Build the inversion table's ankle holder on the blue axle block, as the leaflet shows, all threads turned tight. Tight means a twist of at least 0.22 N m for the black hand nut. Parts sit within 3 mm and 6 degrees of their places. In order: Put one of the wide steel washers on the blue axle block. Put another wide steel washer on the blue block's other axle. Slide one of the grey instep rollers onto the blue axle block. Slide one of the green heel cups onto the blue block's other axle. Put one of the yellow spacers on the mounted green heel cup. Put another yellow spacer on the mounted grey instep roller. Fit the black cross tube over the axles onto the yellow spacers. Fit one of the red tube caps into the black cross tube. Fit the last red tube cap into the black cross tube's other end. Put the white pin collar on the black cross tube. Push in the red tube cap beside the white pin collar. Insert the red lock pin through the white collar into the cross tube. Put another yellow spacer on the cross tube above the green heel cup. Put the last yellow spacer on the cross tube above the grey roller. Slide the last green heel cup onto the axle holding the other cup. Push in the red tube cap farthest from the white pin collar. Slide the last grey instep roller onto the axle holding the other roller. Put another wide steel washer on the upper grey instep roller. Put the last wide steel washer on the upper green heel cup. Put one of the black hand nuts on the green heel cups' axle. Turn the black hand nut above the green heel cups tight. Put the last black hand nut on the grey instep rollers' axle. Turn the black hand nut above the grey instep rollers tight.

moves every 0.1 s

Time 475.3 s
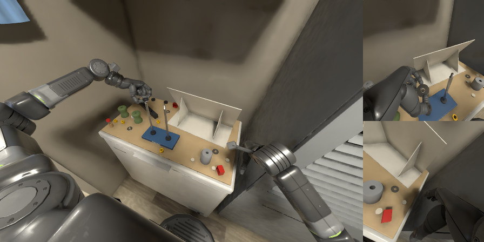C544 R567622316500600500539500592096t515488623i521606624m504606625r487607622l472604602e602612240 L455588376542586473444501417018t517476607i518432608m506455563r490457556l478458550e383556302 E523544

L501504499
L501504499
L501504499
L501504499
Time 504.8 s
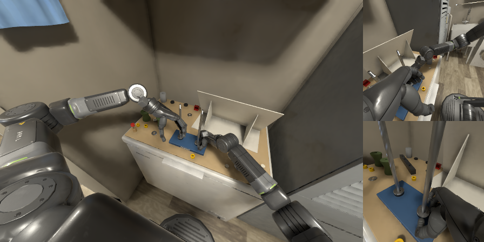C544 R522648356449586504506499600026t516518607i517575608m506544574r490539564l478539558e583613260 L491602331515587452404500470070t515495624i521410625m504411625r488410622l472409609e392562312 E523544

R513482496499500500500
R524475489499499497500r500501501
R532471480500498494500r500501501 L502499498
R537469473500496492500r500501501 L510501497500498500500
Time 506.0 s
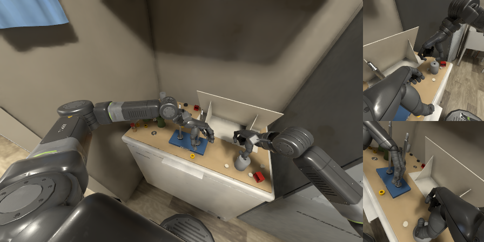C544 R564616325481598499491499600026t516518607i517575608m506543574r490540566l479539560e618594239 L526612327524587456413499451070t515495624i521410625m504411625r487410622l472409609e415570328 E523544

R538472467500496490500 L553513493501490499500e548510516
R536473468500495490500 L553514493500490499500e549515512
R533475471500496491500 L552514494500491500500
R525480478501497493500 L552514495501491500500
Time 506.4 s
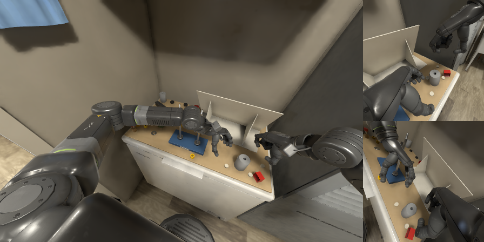C544 R578606314494600499486500599026t516518607i517575608m506543574r490540566l479539560e627583227 L545617326529586459419500441070t515495624i521410625m504411625r487410622l472409609e435575333 E523544

R517486484501498495500 L552514495501490500500
R509493491500498497500 L550514495501490500500
L546512495501491500500
R499498500 L535509496500493499500e536510493
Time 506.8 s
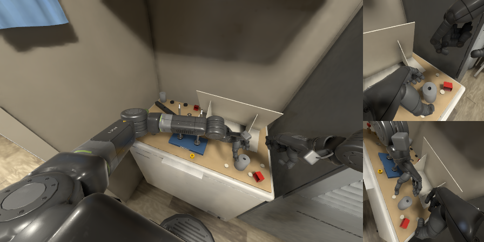C544 R585601308500600500483500599026t516518607i517575608m506543574r490540566l479539560e629580222 L569624323534587464428500430070t515495624i521410625m504411625r488410622l472409609e456583332 E523544

L524506498500495499500
L511503499501497500500
hold
hold
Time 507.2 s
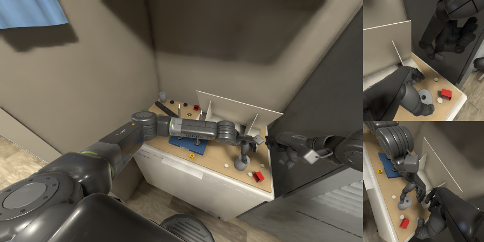C544 R584601308500600500483500599026t516518607i517575608m506543574r490540566l479539560e628580223 L576626323536587466432500427070t515495624i521410625m504411625r488410622l472409609e463584330 E523544

hold
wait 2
L498500500
R498499500 L497500500
hold
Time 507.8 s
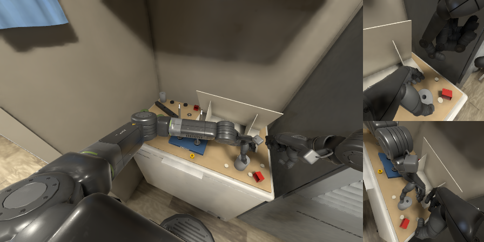C544 R585601308500600500483500599026t516518607i517575608m506543574r490540566l479539560e629580223 L576626323536587466432500427070t515495624i521410625m504411625r488410622l472409609e462585330 E523544

hold
hold
L496504499
L494510499
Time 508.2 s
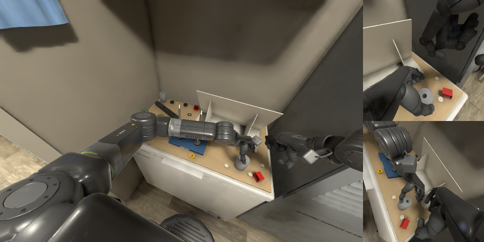C544 R584601309500600500483500599026t516518607i517575608m506543574r490540566l479539560e628580223 L575627323536587466432500427070t515495624i521410625m504411625r488410622l472409609e462585330 E523544

L494516500
L497518500
L498517499
L499512499
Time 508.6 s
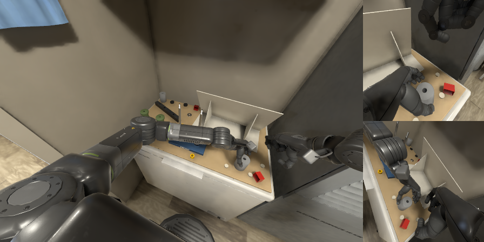C544 R584601309500600500483500599026t516518607i517575608m506543574r490540566l479539560e629580223 L574635323536587466432500427070t515495624i521410625m504411625r488410622l472409609e461589329 E523544

L499506499
hold
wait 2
Lt500493500i500506500m500506500r500505500l500505501
Lt500487500i500512500m500511500r500511500l500511501
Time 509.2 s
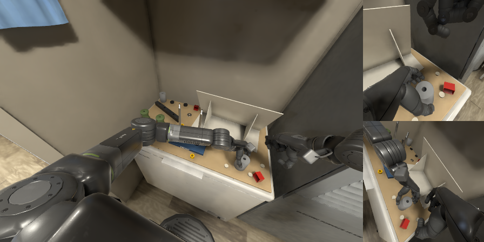C544 R584601309500600500483500599026t516518607i517575608m506543574r490540566l479539560e629580223 L574636323536587466432500427067t515494624i521412625m504412625r488411622l472410609e461590328 E523544

Lt500487500i500512500m500512500r500512500l500512500
Lt500499500i500503500m500504500r500507500l500505499
Lt500495500i500501500r500504500l500502500
Lt501486498i500505499m500501499
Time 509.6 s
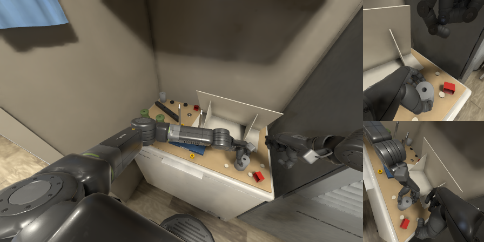C544 R584601309500600500483500599026t516518607i517575608m506543574r490540566l479539560e629580223 L574636323536587466432500427051t515486624i521420625m504420625r488422622l472421609e461590328 E523544

Lt501478496i500510499m500503499
Lt501481497m500505499
Lt501481497i500514499m500509499r500503500l500503500
Li500515498
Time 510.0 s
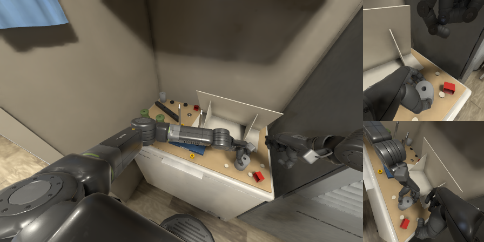C544 R584601309500600500483500599026t516518607i517575608m506543574r490540566l479539560e629580223 L574636323536587466432500427048t515482624i521420625m504419625r488424622l472422610e461590328 E523544

Lt501481496
Lt501479496i500513498
hold
L499496500
L498489500
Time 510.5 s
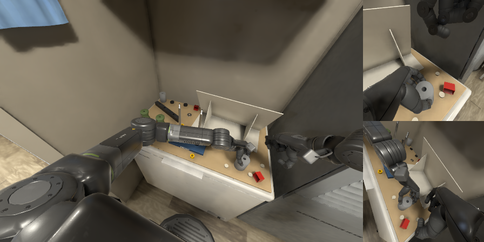C544 R584601309500600500483500599026t516518607i517575608m506543574r490540566l479539560e629580223 L574635323536587466432500427047t515483624i521421625m504420625r488426622l472424610e461590328 E523544

L496479501e497488506
L491470504e492482509
L484462508499499500500e486480510
L477457512499498500500e479477511
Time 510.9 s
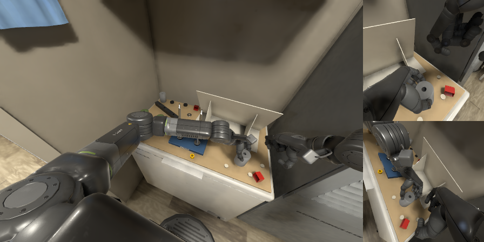C544 R584602309500600500483500599026t516518607i517575608m506543574r490540566l479539560e628580223 L571624325536587466432500426047t515483624i521421625m504420625r488426622l472424610e457584331 E523544

L473454514e476474511
L473453515500499500500e476474509
L473454514500498500500e476473507
L473453515t503479496
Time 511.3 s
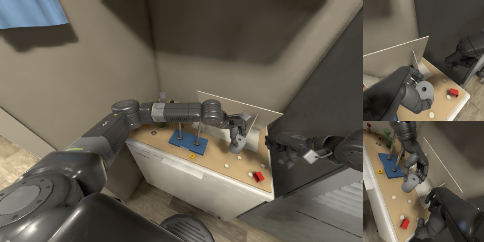C544 R584602309500600500483500599026t516518607i517575608m506543574r490540566l479539560e629580223 L560605331538587467434500425047t515483624i521421625m504420625r488426622l472424610e447573335 E523544

L473454515500499500500
L473454515500499500500
L473454514500498500500
L473454514
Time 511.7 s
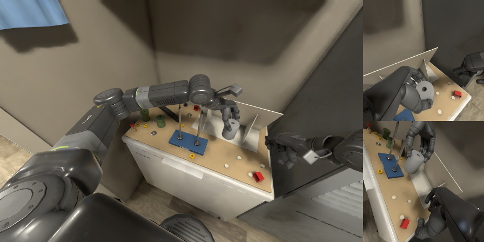C544 R585602309500600500483500599026t516518607i517575608m506543574r490540566l479539560e629580222 L549586338538587468436500423047t516483624i521421625m504421625r488426622l472424610e437563336 E523544

L472454515500498500500e478476498
L470455517
L467461518500498500500
L462470521500498500500
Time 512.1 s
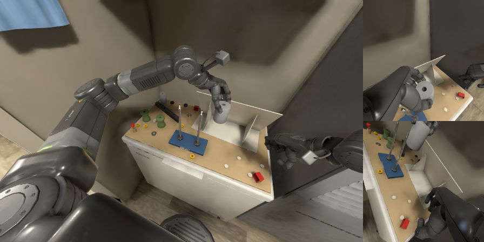C544 R585602309500600500483500599026t516518607i517575608m506543574r490540566l479539560e629580222 L537569345539587469438500421047t516483624i521421625m504421625r488426622l472424610e428555335 E523544

L457479524500497500500
L454487526500497500500
L452494527500497500500
L451498527500497500500
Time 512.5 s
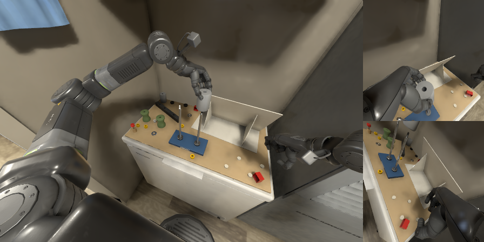C544 R585602309500600500483500599026t516518607i517575608m506543574r490540566l479539560e629580222 L519563356541587471442500419047t516483624i521421625m504421625r488426622l472424610e415554330 E523544

R499499499 L454499525500497500500
L457499524500497500500e475500486
L464499520t500479496i499513498e480498488
L473499514500499500500
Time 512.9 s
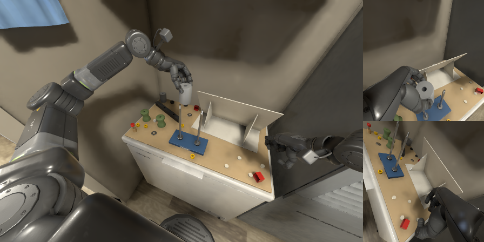C544 R585602308500600500483500599026t516518607i517575608m506543574r490540566l479539560e629580223 L501562366542586472445500417047t516483624i521421625m504421625r488426622l472424610e405554324 E523544

L484498508500499500500
L493499503
hold
hold
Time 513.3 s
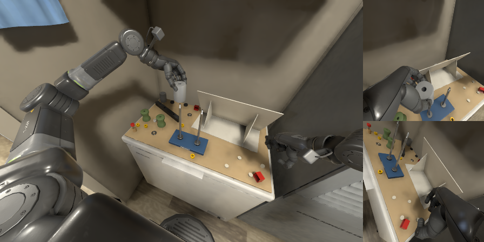C544 R585601309500600500483500599026t516518607i517575608m506543574r490540566l479539560e629580223 L497562369542586473446500416047t515483624i520421625m504421625r488426622l472424610e403554323 E523544

hold
hold
L501499498
L502498497
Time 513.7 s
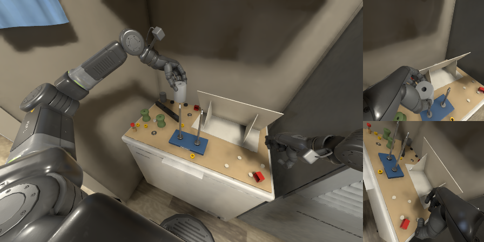C544 R585601309500600500483500599026t516518607i517575608m506543574r490540566l479539560e629580223 L497562368542586473446500416047t515483624i520421625m504421625r488426622l472424610e403554323 E523544

hold
hold
hold
L499500498
L499501498
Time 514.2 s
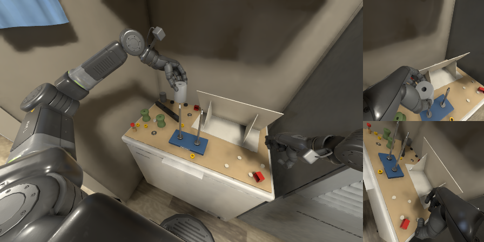C544 R585601309500600500483500599026t516518607i517575608m506543574r490540566l479539560e629580223 L497562368542586473445500416047t515483624i520421625m504421625r488426622l472424610e403554323 E523544

L499503497
L500503496
L500503496501500500500
L500502496
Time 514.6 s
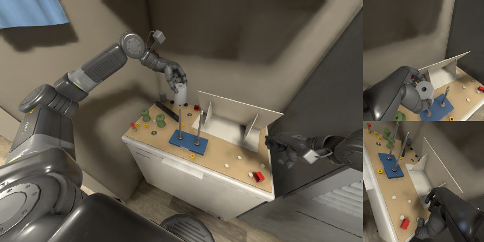C544 R585601309500600500483500599026t516518607i517575608m506543574r490540566l479539560e629580223 L497564367542587473445501416047t515483624i520421625m504421625r488426622l472424610e402554322 E523544

L499503496
L499503497
L500503497501499500500
L500503498
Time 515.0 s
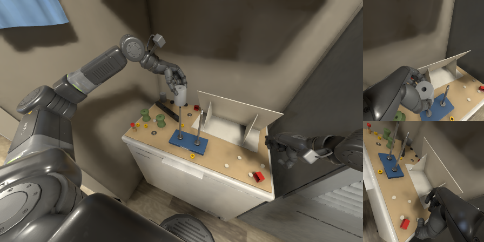C544 R585601309500600500483500599026t516518607i517575608m506543574r490540566l479539560e629580223 L497566366542587474446501416047t515483624i520421625m504421625r488426622l472424610e401555321 E523544

L500504498500500500500
L500504499
L500504499
L500504499
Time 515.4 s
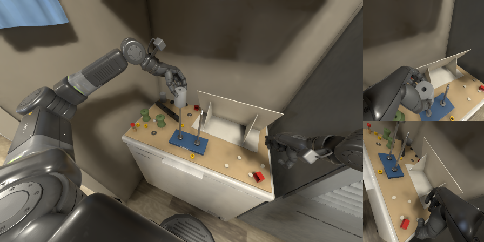C544 R585601309500600500483500599026t516518607i517575608m506543574r490540566l479539560e629580223 L497568366542587474446501416047t515483624i520421625m504421625r488426622l472424610e400556321 E523544

L500504498
L500504498
L499504499
L499504499
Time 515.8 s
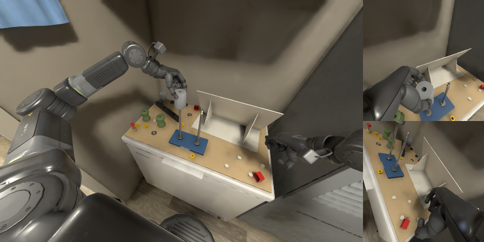C544 R585601309500600500483500599026t516518607i517575608m506543574r490540566l479539560e629580223 L497570366542587474446501416047t515483624i520421625m504421625r488426622l472424610e400557321 E523544

L500504499
L500504499
L500503499
L500502498
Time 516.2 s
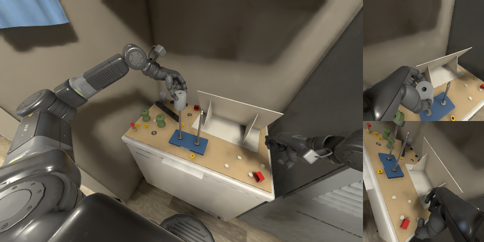C544 R585601309500600500483500599026t516518607i517575608m506543574r490540566l479539560e629580223 L497572366542587474446501416047t515483624i520421625m504421625r488426622l472424610e400557320 E523544

L500502498
hold
L500499499
hold
hold
